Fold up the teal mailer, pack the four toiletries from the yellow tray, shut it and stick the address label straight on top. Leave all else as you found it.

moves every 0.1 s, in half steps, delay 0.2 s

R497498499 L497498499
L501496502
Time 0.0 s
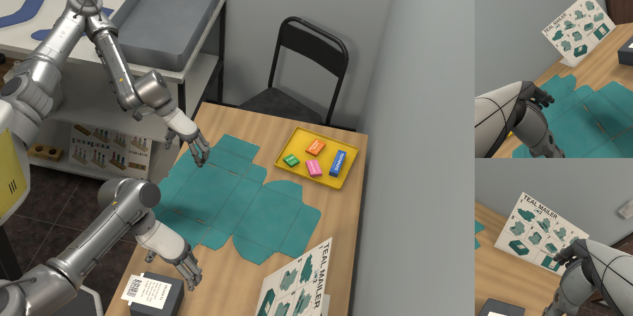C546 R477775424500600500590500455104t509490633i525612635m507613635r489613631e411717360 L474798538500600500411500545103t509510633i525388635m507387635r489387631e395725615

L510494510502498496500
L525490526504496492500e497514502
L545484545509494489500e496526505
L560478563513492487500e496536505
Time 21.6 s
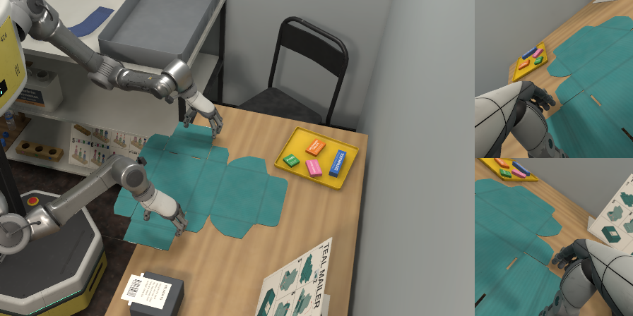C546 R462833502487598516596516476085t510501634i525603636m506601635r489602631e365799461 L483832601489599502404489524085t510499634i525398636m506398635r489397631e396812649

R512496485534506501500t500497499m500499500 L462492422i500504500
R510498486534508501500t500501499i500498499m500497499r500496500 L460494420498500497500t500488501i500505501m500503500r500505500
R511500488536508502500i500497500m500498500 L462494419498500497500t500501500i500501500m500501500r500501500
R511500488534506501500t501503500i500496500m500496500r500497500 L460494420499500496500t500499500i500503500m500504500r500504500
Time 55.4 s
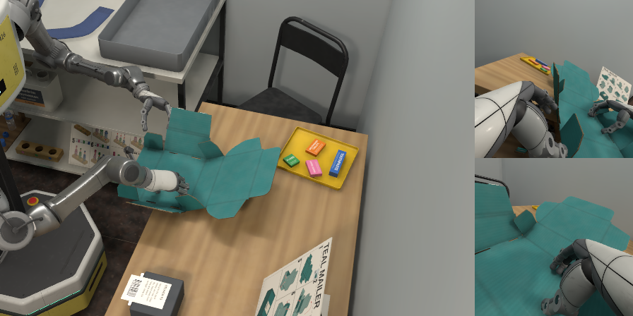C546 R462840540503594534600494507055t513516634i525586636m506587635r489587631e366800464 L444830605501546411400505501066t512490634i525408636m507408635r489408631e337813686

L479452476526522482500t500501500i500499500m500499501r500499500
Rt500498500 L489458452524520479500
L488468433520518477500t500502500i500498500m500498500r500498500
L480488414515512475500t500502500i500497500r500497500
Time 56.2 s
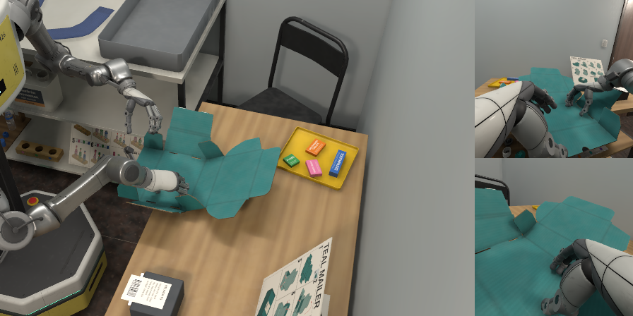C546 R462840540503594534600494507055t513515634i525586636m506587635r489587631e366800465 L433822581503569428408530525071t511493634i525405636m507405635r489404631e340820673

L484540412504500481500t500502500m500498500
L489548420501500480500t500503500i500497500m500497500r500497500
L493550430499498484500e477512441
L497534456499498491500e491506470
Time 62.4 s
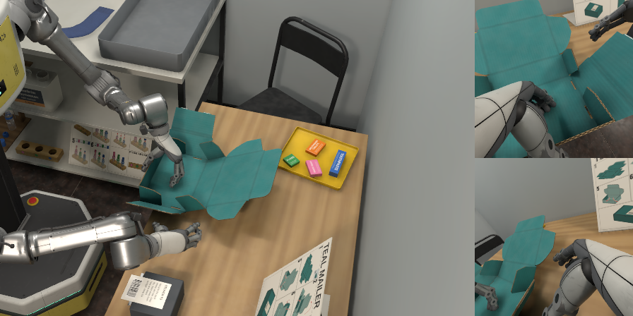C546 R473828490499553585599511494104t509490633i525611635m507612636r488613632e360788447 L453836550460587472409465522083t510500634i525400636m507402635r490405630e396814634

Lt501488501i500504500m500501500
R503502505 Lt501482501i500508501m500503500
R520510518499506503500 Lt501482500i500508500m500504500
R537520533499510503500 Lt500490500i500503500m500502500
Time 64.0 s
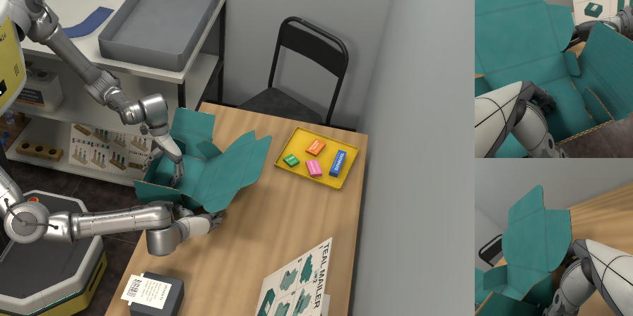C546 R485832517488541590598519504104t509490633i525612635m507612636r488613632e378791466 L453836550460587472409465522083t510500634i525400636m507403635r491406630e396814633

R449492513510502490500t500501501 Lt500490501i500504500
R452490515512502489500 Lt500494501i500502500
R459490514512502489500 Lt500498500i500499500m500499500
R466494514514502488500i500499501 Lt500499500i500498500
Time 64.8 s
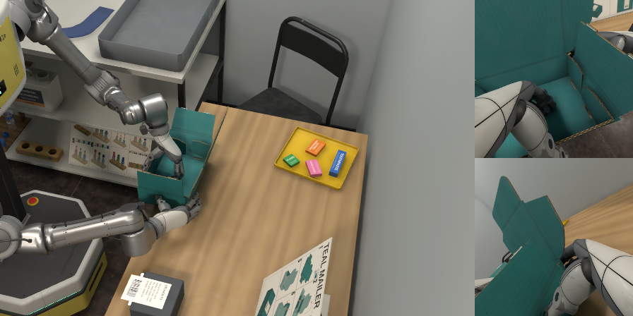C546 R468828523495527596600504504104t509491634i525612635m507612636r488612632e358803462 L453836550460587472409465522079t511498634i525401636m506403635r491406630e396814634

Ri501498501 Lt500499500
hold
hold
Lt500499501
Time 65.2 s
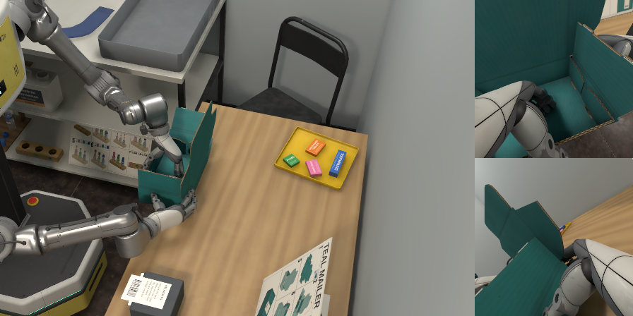C546 R467828524496524597600502504104t509491633i525612635m507611636r488612632e357804462 L453836550460587472409465522081t511499633i525400636m506403635r491406630e396814634

R499498503501500502500 Li500499500
R499490503502504513500
R499482503502506525500 Lt500496500i500501500
R501476504501508530500 Lt500491500i500503500m500500501
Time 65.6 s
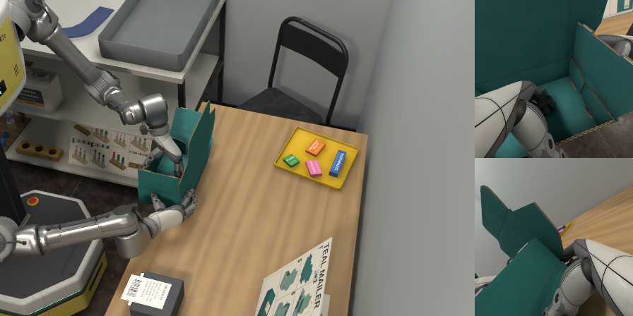C546 R467828524495523597600504504104t509491633i525610636m507611636r488612632e357803461 L453836550460587472409465522083t510501634i525399636m506403635r491406630e396814634

R505474507501512530500 Lt501485501i500506501m500502501
R507478514502516528500i500501500e512464468 Lt500487501
R510482522501516523500t500502500 Lt500493501i500502500m500501500
R509494528501516512500i500502499 Lt499497501i500498500m500499500
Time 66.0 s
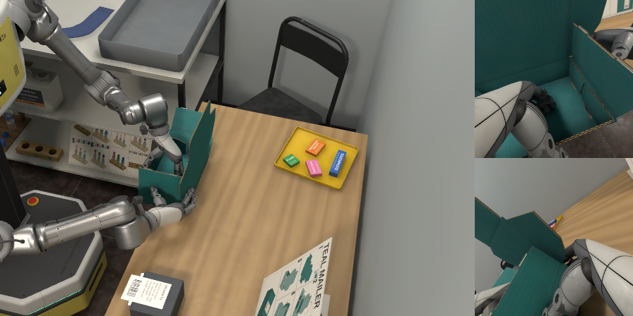C546 R467823524497522598597525497104t509489633i525609636m507611636r488612632e359796453 L453836550460587472409465522075t511495634i525404636m506404635r490406630e396814634

R508506533501516502500t501504501 Lt499499500i500497499
R503518532500514493500t501506502 Lt499500500i500497500m500498500
R499522527499514488500t501507502 Li500498500
R496524522500510486500t501508502i499500500 Lt500499500i500498500m500498500
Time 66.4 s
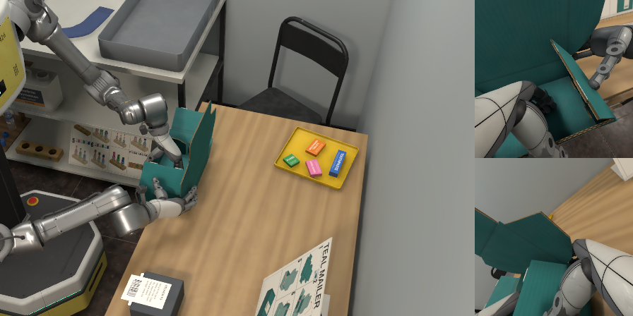C546 R469823529506521598594532488104t508487632i525611635m507611636r488612632e358797454 L453836550460587472409465522077t511497634i525403636m506404636r490406630e396814634

R496522515498506487500t501507502 Lt500499500
R498516511499504491500t501505501
Lt500499500i500499500
Rt500503500
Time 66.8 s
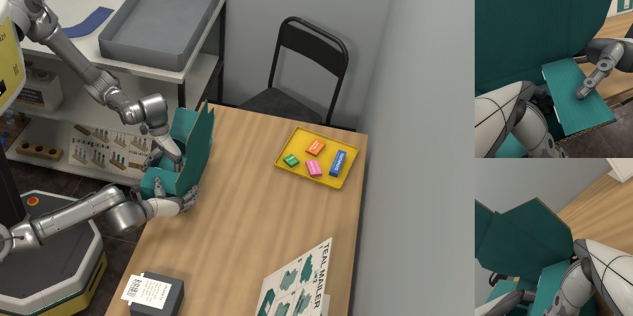C546 R469826532513520597596524483104t509492633i525612635m507611636r488612632e355802457 L453836550460587472409465522080t511498634i525400636m506404635r490406630e396814634

Lt500499500
L495510503499500503500
L498496508497498495500
Ri500499501 L502480513495494486500m500498500
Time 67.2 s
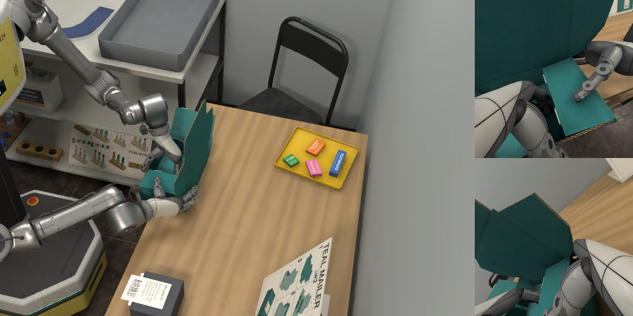C546 R469826533513519597595524482104t509492633i524612635m507611636r488612632e355802458 L453836550460587472409465522081t511499634i525400636m506403635r490406630e396815634

Ri500498501 L505472514493492476500i500501500r499500500
Ri500497501 L501474512491490470500m500498500r499495500
R497504502i501496501 L498482511493490468500
L497490507496494481500r500495500
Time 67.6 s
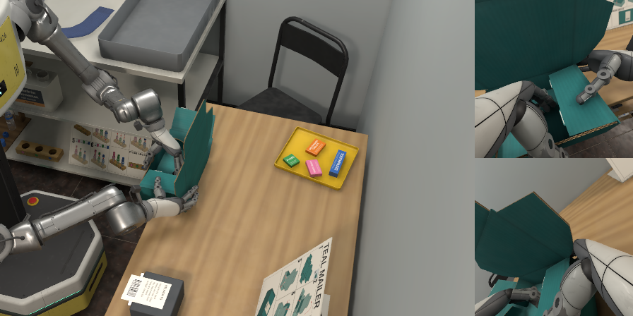C546 R469827533513519597595524482103t509492633i524610635m507611636r488612632e355802458 L455832552477591467403482518081t511498634i525400636m506401635r489404631e391817638

Ri500499500 L498496501498498494500
hold
hold
R498498501500500500500
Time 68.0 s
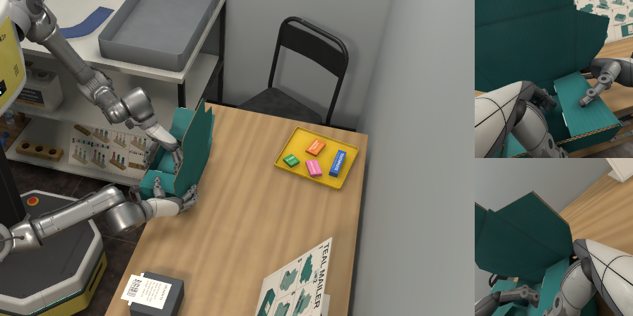C546 R469827533513519597595524482102t509492633i525608636m507611636r488612632e355802458 L455831552486592465402491515081t511498634i525400636m507400635r489400631e388819639

Ri500499501
hold
Ri500498501
hold
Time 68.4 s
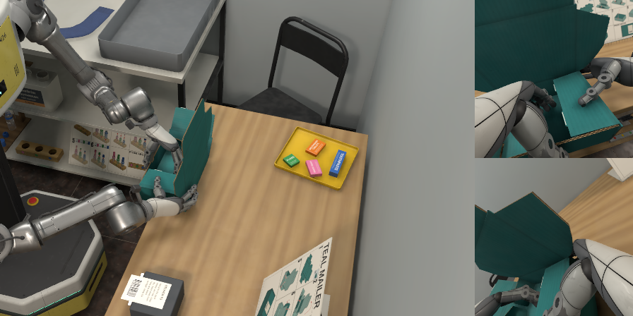C546 R469826533513519597595525483102t509492633i525608636m507611636r488612632e355802458 L455831552486592465402491515081t511498634i525400636m507400635r489399631e388819639

Ri500499500 L498498501
R498502501 L498496501501500497500
R498504501498502497500i500501500 L498496501498498494500
R498508501497502495500i500504499 L497496499497498492500
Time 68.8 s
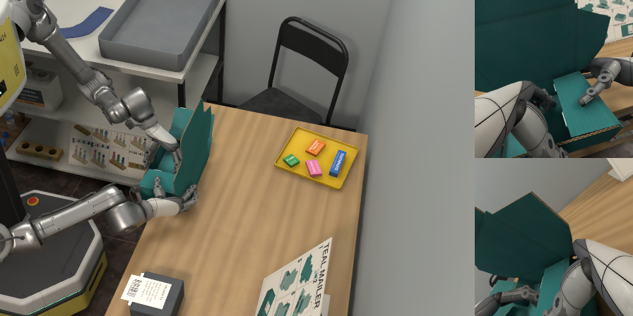C546 R469826533513519597595524483100t509492633i525605637m507611636r488612632e355802458 L455831552486593465402491515081t511498634i525400636m507400635r489399631e388819639

R497508499497502495500i500506498 L497494499499498491500
L497490499498498482500
R498506501i500504499 L495488503495498472500
L492486506495500467500
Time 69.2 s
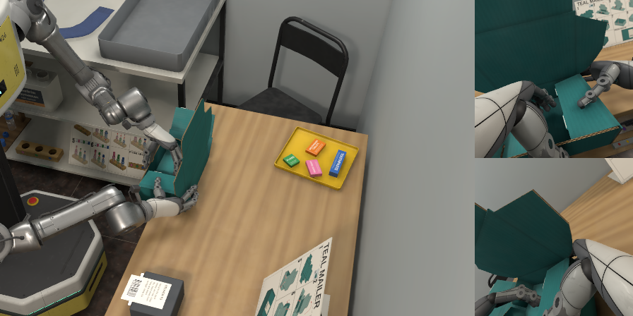C546 R469827533514520597596522481101t509492633i525608636m507611636r488612632e354803458 L455829552495593463401500514081t511498634i525400636m507400635r489399631e386820640

Ri500505499 L491484504494502466500
Ri500504499 L490486500492508467500
L489488495493516471500
L492492491495524482500
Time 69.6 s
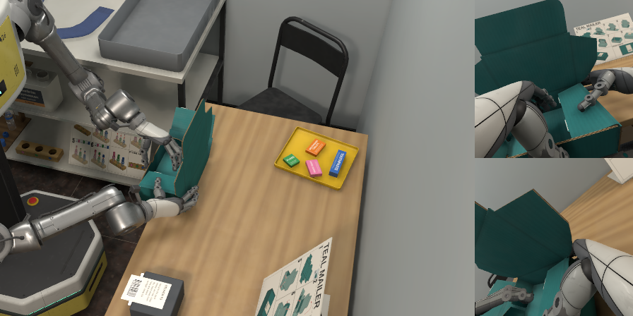C546 R469827533514520597596522481104t509493633i525613635m507611636r488612632e354803458 L454826552517590460404525515081t511498634i525400636m507400635r489399631e378823644

Ri500499500 L493496490496530491500e533478548
L495500486500534500500e553466549
L497502485503534508500
L499504488506530515500
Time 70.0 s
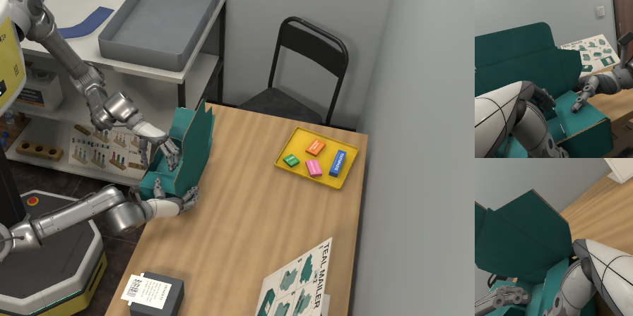C546 R469827533514520597596523481103t509493633i525611635m507611636r488612632e354803458 L453825550517588455411533531081t511498634i525400636m507400635r489399631e379821651

L503508491510522522500
L505512494515516526500
Ri500504499 L505514494517512529500
Ri500505499 L502514496519512531500
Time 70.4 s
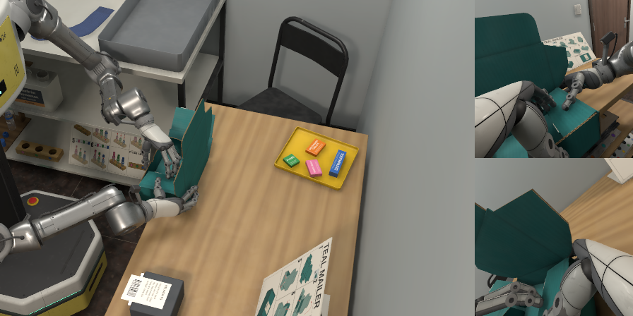C546 R469827533514520597596523481101t509493633i525609636m507611636r488612632e354803458 L453828547495591460416517551081t511498634i525400636m507400635r489399631e397810657

R497500502499500498500 L499512496519512528500
R501494497499492506500 L499508498515510519500i500501500
R509484489500480514500
R512482482501472512500t500497500
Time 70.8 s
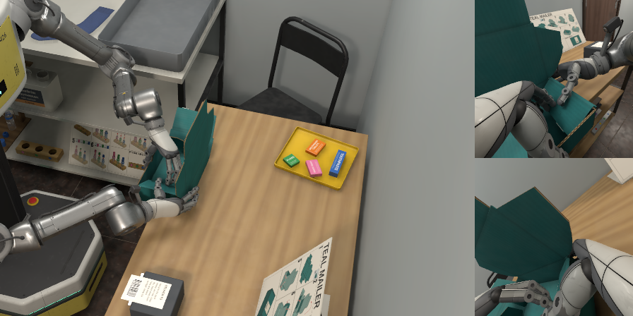C546 R469827532512521597596524483102t510495633i525614634m507611636r488612632e356801457 L453830547474593473419495558083t510499633i525399636m507400635r489399631e408802654

R506486481498466504500t499496500i501499501
R502490482496462498500i500498501 L497498499t500498501
R501492480497460495500 Li500502500
R502498482497462492500
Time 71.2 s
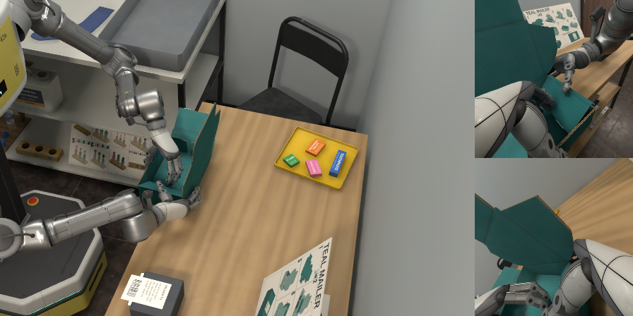C546 R470825528488521597596529506104t509491633i525613635m507611636r488612632e367793456 L453830547474593473419494558082t511499634i525399636m507400635r489399631e408801654

R502502484497466485500i500499500 Lt500498500
R499508488499474477500
R497514495501484470500 L498500501501500502500
R494518499504494466500 L494506502508502504500
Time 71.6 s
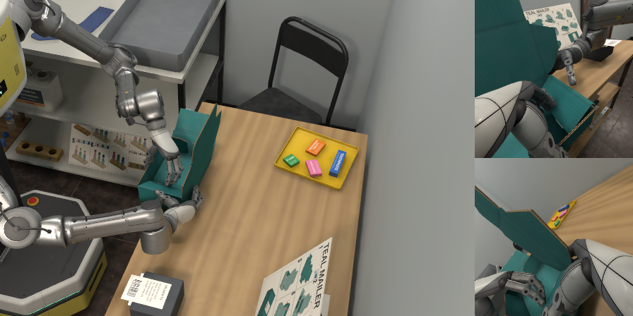C546 R470826525467525591594518529104t509491633i525612635m507612636r488612632e377791463 L453830546474593473419494558081t511498634i525401635m507400635r489399631e408801654

R494520502507500464500 L490512500516504509500
R495520506513508469500i500498501 L487516495521504510500
R495518511520516477500i500498501 L486518493524504510500
R496512508517514486500 L484518491520504508500t500501500
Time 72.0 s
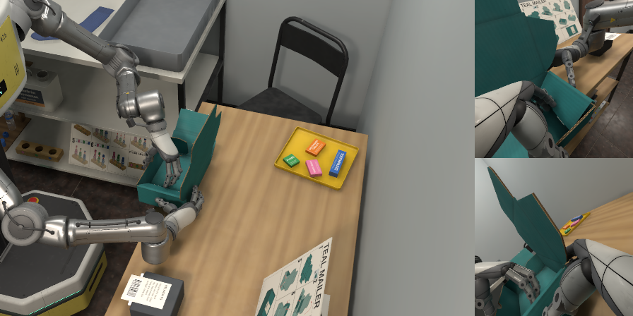C546 R470830525474527593595493529104t509491633i525612635m507612636r488612632e375797469 L451833547469593482421484559080t511497634i525401635m507400635r489399631e412799651

L485516488516504506500
R497498507502504499500i500501500 L488510486511502502500i501500500
R498498508 L492500481503502501500
R500498510500504500500t500503501 L494496480i501498500
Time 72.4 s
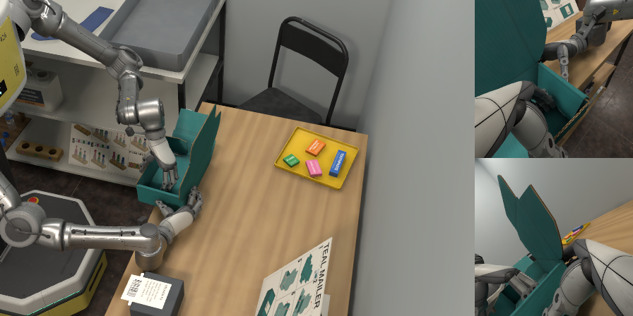C546 R470832526481521596596485522104t509489633i525611635m507611636r488612632e372801472 L448836545464593494423474558080t511498634i524402636m507400635r489399631e415797645

R501498512498504501500 L494496480497504499500
R499498513497504499500t501505502 L494496480i502497499
R497498514499506498500 L491494477496504498500i504495499
R498498516t501509503 L493494476t500498500i504493499
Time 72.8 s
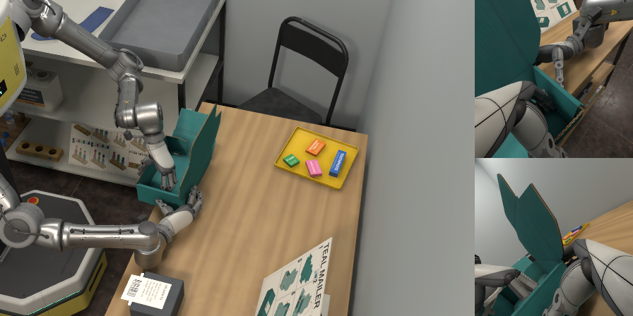C546 R470832527483522596597485521104t508486632i525610636m507611636r488612632e371802472 L448836541464593495423474559081t510500634i522405636m507400635r489399631e416798641

R498500518500506500500 L493494476494504499500t500497500i505491499
R499500513500504500500t502512504 L492500484493502505500i505490499
R499498506503500501500t502513504 L491506497493500512500t501496500i506489499
R499498503504498499500t502515505 L488512501494500516500i506488499
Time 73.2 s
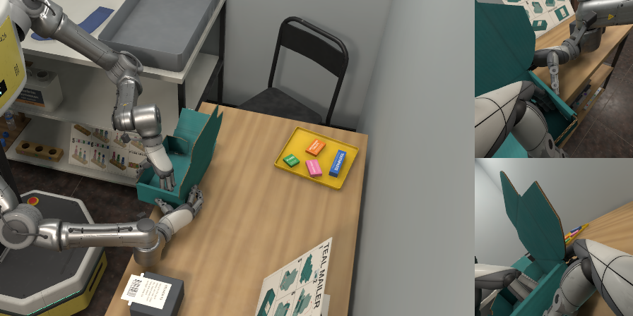C546 R470832527484523596597485520104t508485631i525610636m507611636r488612632e370802471 L447836538464593493423475559080t510499633i521405635m507400635r489399631e415798639

R499496498504498499500 L486518505494500516500i507490499
R501492494495496506500t502515505 L488516503496500512500t500498501i507492500
R503486491484494516500t502514504e517468469 Li508493500
R508482490482496524500t502512503 Lr498503502
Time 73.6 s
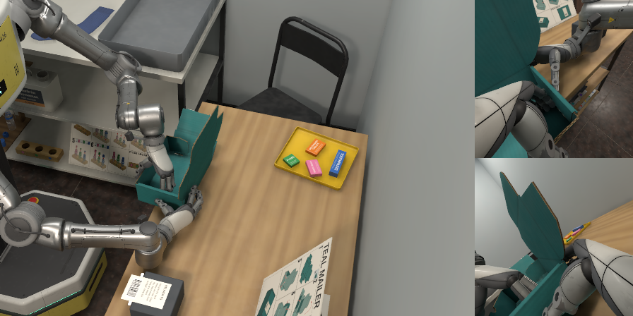C546 R469832526479523595596487524104t509491633i525611635m507611636r488612632e372800471 L446837539458590488424472558081t511497634i523399635m507400635r490397630e414799641

R509478492488500532500 L489516498500504507500i508494499
R510476493492504534500t501504501 Lt500499500i507495499r497504502
R513476494495506535500t500502500
R514480500499512530500t500499500 Li507495499r496505502
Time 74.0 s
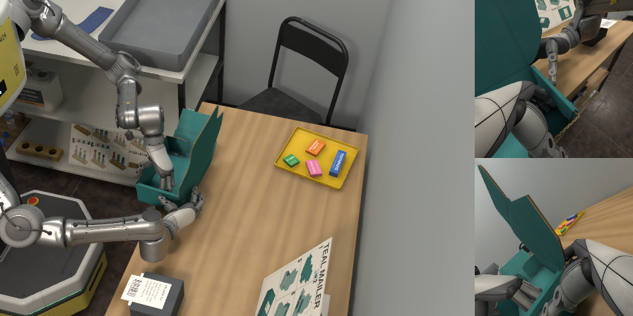C546 R471828524472527592596510526096t510499635i525610636m507611636r488612632e376793464 L446837539458590488423472558081t511497634i524399636m507400635r491397630e414800641

R516484506503520522500t500498500
R513494508505522507500t500497499 Li508495499r495505503
R510504508506522491500t499496499 Lr495506503
R507512510505514479500t499495499 Li508496499
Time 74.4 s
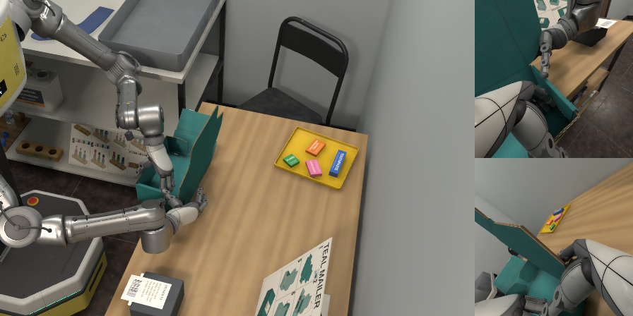C546 R475825525480522595596525514098t510497635i525610636m507611636r488612632e374791461 L446837539459590488424473558082t511498634i524399636m507400635r491398630e414800641

R502520506504506473500t499496499 Lr494506502
R498522501501502480500t500498500
R496526501 Lr493507502
hold
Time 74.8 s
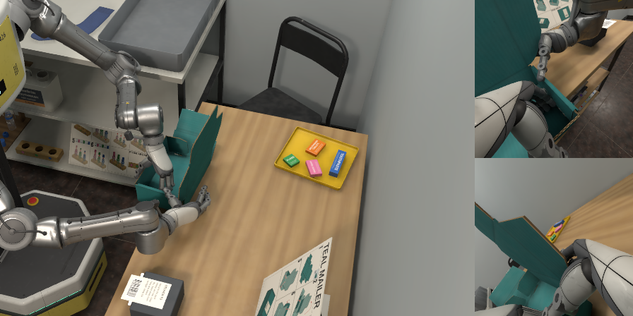C546 R476825526489520597599513509104t509491633i525610636m507611636r488612632e372796464 L445836539459590488424473558081t511497634i525399635m507400635r491398631e414800641

Li508497499r493508502
Lt500500499r492508502
Lt500501500
Li508497500
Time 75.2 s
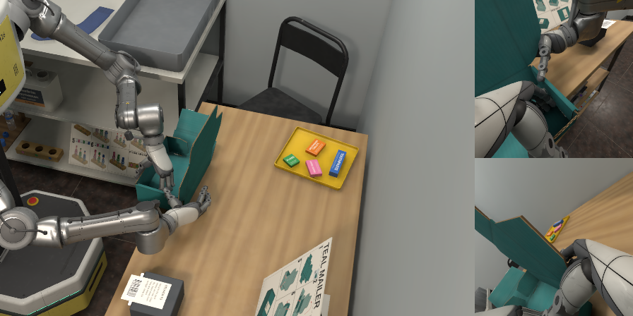C546 R477825526489520597598515508104t509489633i525610636m507611636r488612632e372795464 L446837539459590488424473559080t511497634i525400635m507400635r491398631e414800641

Lr492508502
R488512493498504497500t500503501 Lr491508501
R481500486497510509500t500504501i500501500 Lr492508501
R471488469496512505500e461486449
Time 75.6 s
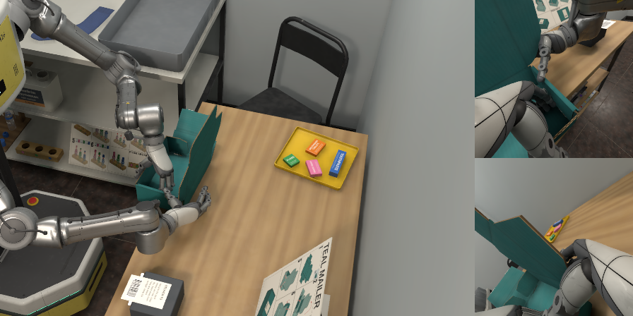C546 R476826525490520597598518507104t509491633i525610636m507611636r488612632e371795462 L446837539459590488424473559082t511498634i525400635m507400635r489400631e414800641

R463480450495510496500t500500501 Lr494504502
R459478436490508490500t500499500i500499500m500499500r500499500 L487506509
R459480429484510487500t500501500i500499500m500500499r501500500 L487490523r495500502
R461478432475510488500t500502500i500497500m500497500r500497500 L500466536495500506500i505496500r495499501e508484536
